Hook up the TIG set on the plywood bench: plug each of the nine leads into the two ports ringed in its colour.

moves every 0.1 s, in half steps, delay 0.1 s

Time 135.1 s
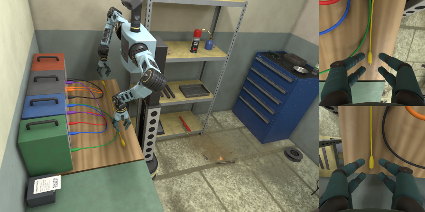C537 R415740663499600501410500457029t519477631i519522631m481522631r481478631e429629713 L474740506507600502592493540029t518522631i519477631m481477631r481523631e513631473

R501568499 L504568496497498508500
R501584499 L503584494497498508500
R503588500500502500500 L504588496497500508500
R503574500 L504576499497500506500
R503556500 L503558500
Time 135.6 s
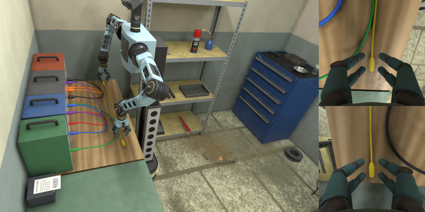C537 R415755662500600501409500458029t519477631i519522631m481522631r481478631e426643712 L474755505502600500591498541029t518522631i519477631m481477631r481522631e519646475

R503538500 L503540500
R500528500 L503528500
L501516501
hold
R501502501
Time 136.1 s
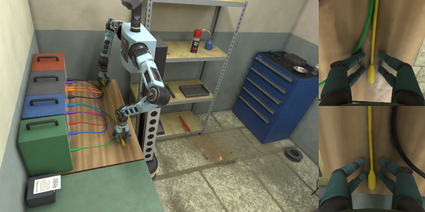C537 R415764662500600501409500458029t519477631i519522631m481522631r481478631e426651710 L474764505501600499591500541029t518522631i519478631m481477631r481522631e521655479

Rt500505500i500494500m500495500r500505500 Lt500496500i500504500m500504500r500495500
hold
R500502500t500505500m500495500 Lm500504500
Rt500506500i500494500m500495500r500505500 Lt500496500i500504500m500504500r500495500
Ri500494500m500495500r500505500 Lt500496500i500504500m500504500r500495500
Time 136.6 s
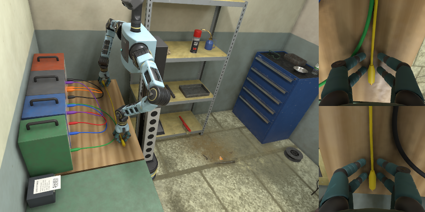C537 R416764663500600500409500458021t519481631i519518631m481518631r481482631e426651710 L474764505500600499591500541023t518519631i519480631m481481631r481519631e521655479

Rt500506500i500494500m500495500 Lt500496500m500504500r500495500
Rt500506500i500495500m500500499r500499500 Lt500496500i500504500m500504500r500495500
Rt500502499i500498499m500498499r500502499 Lt500496500i500504500m500502500r500495500
Rt500510495i500484492m500482492r500518492 Lt500496500i500504500m500499500r500499500
Rt500520489i500470481m500467482r500533481 Lt500496501i500504501
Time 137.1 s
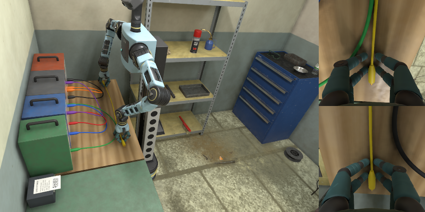C537 R416764662500600500409500458008t519487631i519511631m481516631r481484631e426651710 L474764505501600499591500541013t518513631i519484631m481484631r481516631e521655479

Rt500525484i500463471m500459470r500542470 Li500504501r500500499
Rm500460471r500541471 Lt501500500i500502500m500501500r500499500
Rt500523486i500466475m500463474r500538474 Lt500489495i500516493m500519493r500481493
Rt500517491i500473483m500470482r500530482 Lt500479488i500530482m500533482r500467482
R500498500t500512495i500481490m500478489r500522489 L501502499t500474483i500536473m500540472r500460472
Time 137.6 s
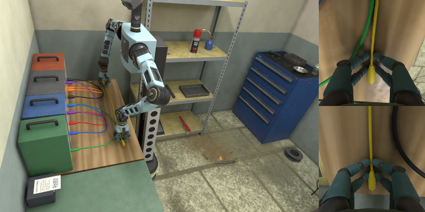C537 R416764662499600501409500458002t519490629i519508629m481513630r481487630e426651710 L474764505500600499591500541003t519509630i519490630m481484631r481514631e521655479

R501492499t500510496i500483492m500480491r500520491 L501494499t500473483i500537472m500541471r500460471
R501480499 L500482500t500474483i500537472
R502464496i500483491 L498464504t500476485i500535475m500538475r500463474
R503452494m500479490 L498452507t500481490i500528483m500531483r500470482
R504454496 L500454506t500487493i500520489m500523489r500478488
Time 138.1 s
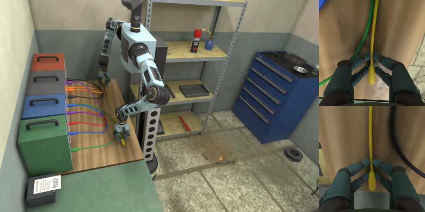C537 R415761662499600501409500458003t519489630i519508630m481514631r481486630e426648711 L474761505501600499591500541002t519508630i519490630m481486630r481513630e521653478

R503466497 L500466506r500478489
R503482497 L500480503t500488494i500518491m500521490r500480490
R501492499
hold
hold
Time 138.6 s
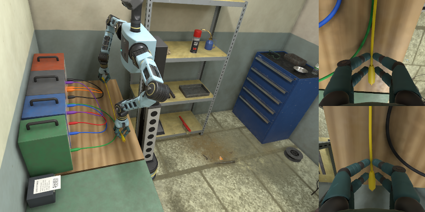C537 R416754661499600501409500458003t519489630i519508630m481514631r481486630e426643712 L474754506501600499591500541003t519509630i519490630m481486631r481513631e519647475

hold
R500494500500498500500 L494492505499504501500
R497488500500494500500 L484484512499512501500
R490476498500486500500 L465468524500526500500
R486466497500476500500 L448454538500538500500
R478452494501466501500 L432438553500548500500
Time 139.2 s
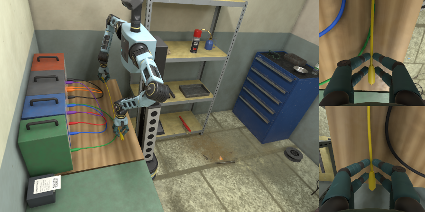C537 R415752661499600501411500455003t519489630i519508630m481514631r481486630e426642712 L471752508500600499594500534003t519509630i519490630m481486631r481513631e519648475

R471440492501458501500 L421428562500556500500
R464432490501452501500 L417424569500560500500t500485492i500522488m500525487r500475487
R461428490500448500500t500514493i500479488m500475487r500525487 L418424573500562500500t500482491i500526485m500529484r500471484
R458428490500446500500t500516492i500475485m500471484r500529484 L419424578501562501500t500479488i500529481m500533480r500468480
R457428489501446501500t500519489i500471481m500467480r500533480 L422424581501562501500t500477487i500533478m500536477r500464477
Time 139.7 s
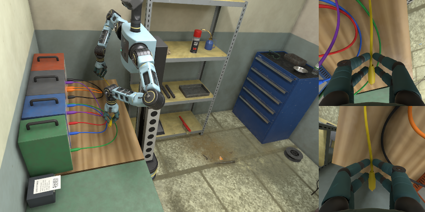C537 R408739659499600501430500429003t519489630i519508630m481514631r481486630e427633713 L454736521500600498600500493002t519509630i519490630m481486631r481513631e515664480

R455430487501446501500t500521488i500468478m500464477r500536477 L422424584500560500500t500475484i500536474m500539473r500461473
R454432488501446501500t500524486i500465474m500461473r500539473e510484502 L423426585500560500500t500474483i500537472m500540471r500460471e372568545
R454434488500446500500t500525485i500464472m500460471r500540471 L423428585500560500500e356534536
R454436488499444501500 L423430585500560503500t500476485i500534475m500538474r500463474e345498527
R452442487499444501500 L420438588500560503500t500481490i500528483m500531482r500470482e341472525
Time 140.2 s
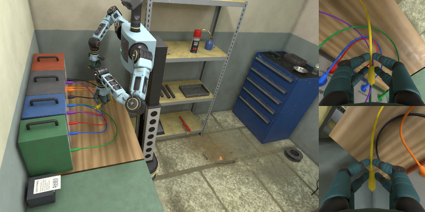C537 R397723657498600501465500406002t519490630i519508630m481513631r481487630e429627713 L436720540499600499585500448002t519508630i519490630m481486631r481512630e490682489

R452450487500446503500 L418450590501562501500t500482491i500525485m500529484r500472484e343452531
R452464487501448501500 L413468592500562500500t500480489i500529482m500532481r500468481e353438539
R454476486501450501500 L410486592500558500500t500477487i500533478m500536477r500465477e368432546
R455488487501456501500 L412508579501550501500t500475484i500536474m500539473r500462473e399448553
R458496487501462501500 L420528564504542502500t500474483i500537472m500540471r500460471
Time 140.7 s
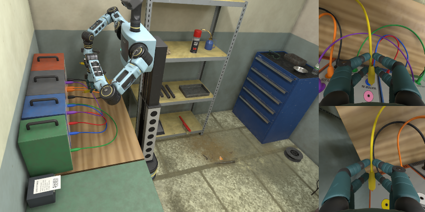C537 R386713654497600500506500400002t519490630i519508630m481513631r481487630e428630713 L416710560499600498552499414002t519508630i519490630m481486631r481513631e456672498

R457504486500468500500t500523486i500466475m500463474r500538474 L436552537504528502500
R453508481499472501500t500518491i500473483m500469482r500531482 L453570514504516502500
R451512480500480503500t500512495i500481490m500477489r500523489 L465582497
R455514481 L472584491
R467512485501496501500t500511495i500482491m500479490r500522490 L479570489
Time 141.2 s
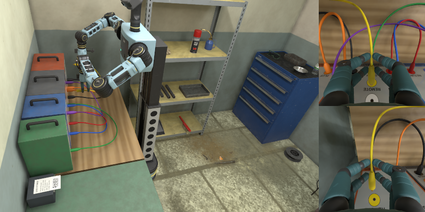C537 R375715651497600499531500405003t519490630i519508630m481513631r481487631e422640710 L402721569499600499532499405002t519508630i519490630m481486631r481512630e447670507

R481508491t500514493i500478488m500475487r500525487 L486550491
R492504497t500511495i500483491m500479490r500521490 L495528494
R499500499
L503502497t500478487i500531479m500534478r500466478
Lt500484492i500524487m500527486r500474486
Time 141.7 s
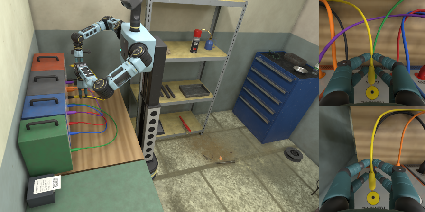C537 R370717649497600499532500405003t519489630i519508630m481513631r481486631e419645708 L398732568499600500532500405002t519508630i519490630m481486631r481512630e448673508

Lt500488494i500517491m500520490r500480490
hold
hold
R504498499 Li500518491
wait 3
R495496494 L493498496499500501500
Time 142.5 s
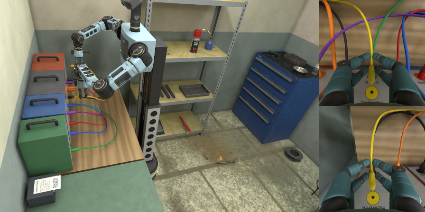C537 R370717649497600499532500405003t519489630i519508630m481513631r481486631e419645708 L398732568498600500532501405003t519509630i519490630m481485631r481513631e448673508

R486496491 L483498491
R476496486 L474498486
R472498485 L469500485499500501500
R475498485 L472500488
R481498491 L481498491
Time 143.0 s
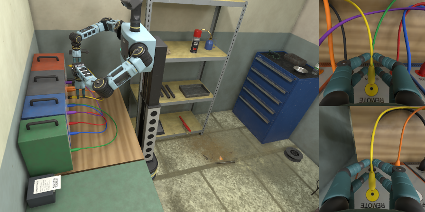C537 R366716647497600499532500405003t519489630i519508630m481513631r481486631e416649705 L394732566498600499532500405003t519509630i519490630m481485631r481513631e447672509

R486498494 L485498492
R489496494 L489498494
L488498492
L485498492
L481498491500500503500t500486494i500520490m500523489r500477489
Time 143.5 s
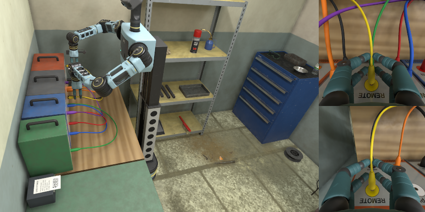C537 R362716645497600499532500405003t519489630i519508630m481513631r481486631e414651703 L390732564498600499532499405003t519509630i519490630m481485631r481513631e445671511

R500500497 L478498491t500484492i500524487m500527486r500473486
L476498489t500481490i500528483m500531482r500470482
L474498486t500478487i500531479m500535478r500466478
R493500496 Lt500476485i500534475m500538475r500463474
R485502492 Lt500474483i500537472m500540471r500460470
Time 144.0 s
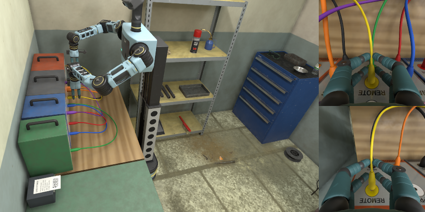C537 R363716646496600499532500405003t519489630i519508630m481513631r481486631e414652702 L387732563497600499532500405002t519508630i519490630m481486631r481513631e444670512

R479502492 L492500494
R472500488t500514494i500478488m500475487r500525487 L497500497m500540471
R465500486t500516492i500475485m500471484r500529484 L497500497
R461498484t500519490i500471481m500467480r500533480 L497500497
R464496485t500522487i500468477m500464476r500536476
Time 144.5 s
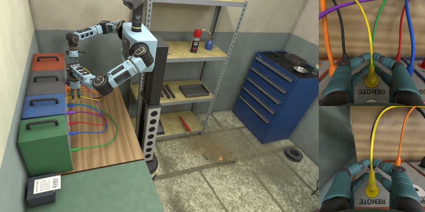C537 R362717645498600500532500405003t519490630i519508630m481513631r481486631e413654701 L387732564496600499532500405002t519508630i519490630m481486630r481513631e444671512

Rt500524485i500465473m500461472r500539472
R479494489t500525484i500463471m500459470r500541470 L497502497
R488494492498498504500 L499502499
R492494494m500460470 L501502499
R493496496 L503502497
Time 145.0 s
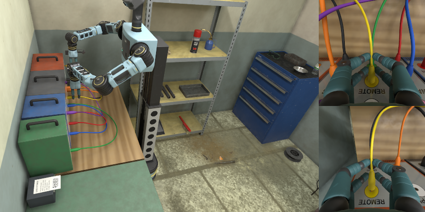C537 R361717645498600500532500405002t519490629i519508630m481513631r481486631e412654701 L387731564496600499532500405002t519508630i519490630m481486630r481513631e444671512

hold
R492496494 L503500497
hold
hold
R497496497500498500500
R501496501500496497500 L500500497
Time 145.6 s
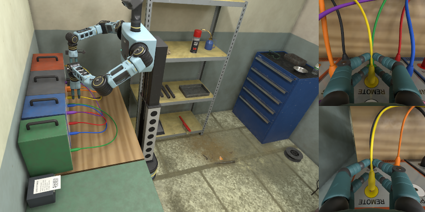C537 R361717645497600499533500405002t519490630i519508630m481513631r481487631e413653702 L388732564496600499532500405002t519508630i519490630m481486631r481513631e444671511

R497496500500494497500
R492496497500496497500
R490496495t500523487i500466476m500463475r500538475
R488496492t500525485i500464472m500460471r500541471
R483498491m500460470 Lt500476485i500535475m500537474r500463474
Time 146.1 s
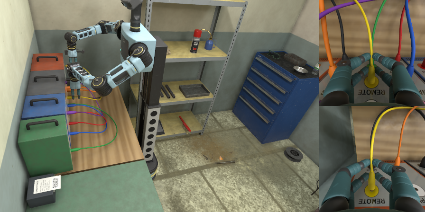C537 R360716645500600499535499406002t519490630i519508630m481513631r481487631e412653701 L387732564497600499532500405002t519508630i519490630m481486631r481513631e445671511

R481498488 Lt500481490i500528483m500531482r500470482
R481498488 L497498497t500487494i500520490m500522489r500477489
R475496488r500541470 L496500496
R471498486 Lt500484492i500524487m500527486r500473486
R471500486 Lt500481490i500528483m500531483r500469482
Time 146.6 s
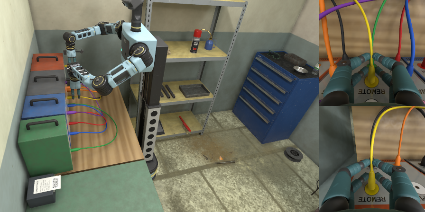C537 R358716645500600499535500406002t519490630i519508630m481513631r481487631e411655699 L387731564496600499532500405003t519508630i519490630m481486631r481513631e444671512

R474498486 Lt500486493i500521489m500523488r500476488
Lt500485493i500522488m500525487r500475487
R482498489 L497502497t500482491i500526485m500529484r500471484
R490498493 L499502499t500480489i500530482m500533481r500468480
R495498494 Lt500477486i500533477m500536476r500464476
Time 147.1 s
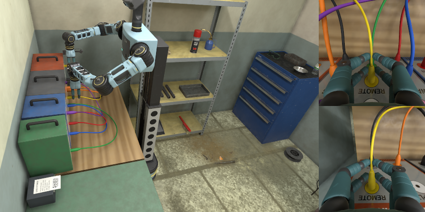C537 R357716645500600500535500406002t519490630i519508630m481513631r481486631e410656697 L388731564496600498532500405002t519508630i519490630m481486631r481513631e444671512

R496498496 L501502499t500475484i500536474m500539473r500461472
Lt500476485i500535475m500538474r500462473
Lt500481490i500528483m500531482r500469482
Lt500487494i500520490m500523489r500478489
Lt500488494i500518491m500521490r500480490
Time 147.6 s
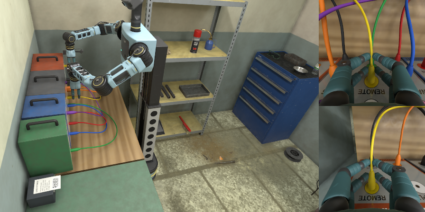C537 R358716645500600499535500406002t519490630i519508630m481513631r481487631e411655699 L388732564497600499532500405003t519508630i519490630m481486631r481513631e444671511

Lt500485493i500522488m500525487r500475487
L500500497t500481490i500528483m500531482r500470482
L496500496t500486493i500521489m500524488r500477488
L492500494t500488494i500518491m500521490r500480490
L488500492
L485500492t500485493i500522488m500525487r500475487
R492498491 Lt500482491i500526485m500529484r500471484
R488498490m500461471r500540471 L489500491t500481490i500527483m500530482r500469482
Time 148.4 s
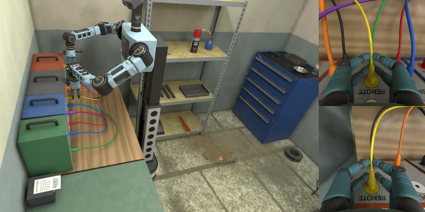C537 R358716645500600499535500406002t519490630i519508630m481513631r481487631e411655699 L387732564497600499532500405003t519508630i519490630m481486631r481513631e444671512

Rt500517490i500473482m500470481r500531481 L495500494t500489493i500519489m500522488r500478488
R489498491t500501498i500495496m500491495r500510495 L499500496t500503499i500502498m500506497r500495497
R490498493t500489501i500512501m500508500r500493500 L500500497t500513501i500489501m500493500r500508500
R493498496t500487502i500516502m500510500r500491500 L503498497t500514502i500486502m500491500r500509500
Rt500488502i500516502m500511500r500491500 L500488494t500512502i500487502m500491501r500510501
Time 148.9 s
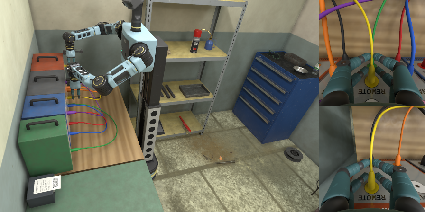C537 R357716644500600499535500406006t519487629i519509629m481514630r481484631e410656698 L387732564497600499532500405008t519512629i519489629m481484631r481515631e444671512

R504496499t500495501i500508501m500506501r500495500 L502470493t500504501i500494501m500495501r500505501
R510490502t500499500i500502500m500502500r500499500 L512436495500500500500m500499500r500502500e492474483
R510486502t500501500 L524412491
R506482500m500499500 L553420472r500499500
R504480499 L578446449
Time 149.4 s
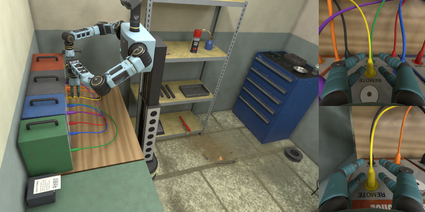C537 R356715644499600499535500406030t519477631i519523631m481523631r481477631e411655699 L388722562497600499532500405029t519523632i519477631m481477631r481523631e444667508

R503476497 L592484423
R506472497 L594514401
R509468497 L597532393
R513466499 L599536392
R519466496 L601536395
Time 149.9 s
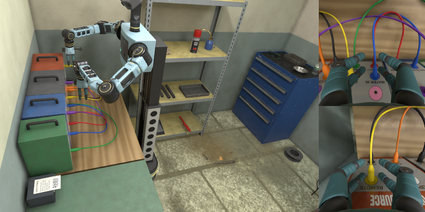C537 R357710644499600499535500406029t519477631i519523631m481523631r481477631e411653700 L406719546496600499532500405029t519523632i519477631m481478631r481522631e460666490

R524466494 L604534398
R534472490 L607532401
R540476487 L611530405
R543482485 L614528408
R543484485 L618526415
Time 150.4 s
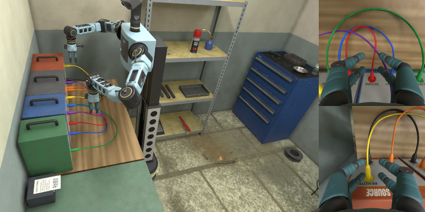C537 R362703642499600499535500406029t519477631i519523631m481523631r481477631e412650702 L429726523496600499532500405029t519523632i519477631m481478631r481522631e489659475

R543486487 L623526424500496497500
R543486487 L627526431500494497500
R539486489 L632526442499492499500
R534488490 L635526451499490499500
R531490490 L639526464500486497500
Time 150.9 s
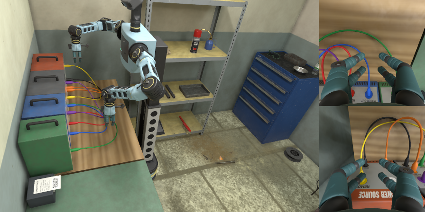C537 R372700639499600499535500406029t519477631i519523631m481523631r481477631e414648703 L456733506497600499535500406029t519523632i519477631m481478631r481522631e515639473

R530490491 L640528471502484496500e557422529
R526492492 L642528477500482497500
R521492494 L642526480500482497500
R517494495 L635524484500484497500
R514496498 L621522486503486497500
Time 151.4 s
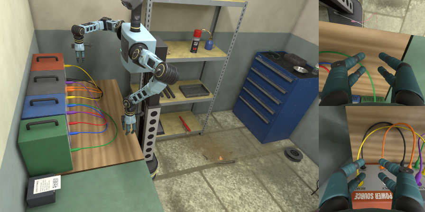C537 R377698637499600499535500406029t519477631i519523631m481523631r481477631e414647704 L487739499498600499546500411029t519523632i519477631m481478631r481522631e528621480

R510496499 L592516491501488499500
R507498499 L564510495500492497500
L534504498
L514502501
hold
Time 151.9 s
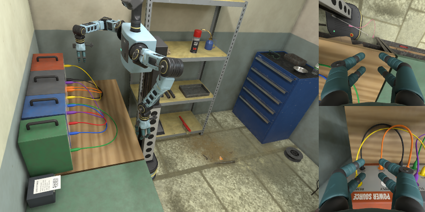C537 R380697636499600499535500406029t519477631i519523631m481523631r481477631e414647704 L507742497499600500553500415029t519523632i519477631m481478631r481522631e531616483

hold
hold
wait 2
R501500504
hold
hold
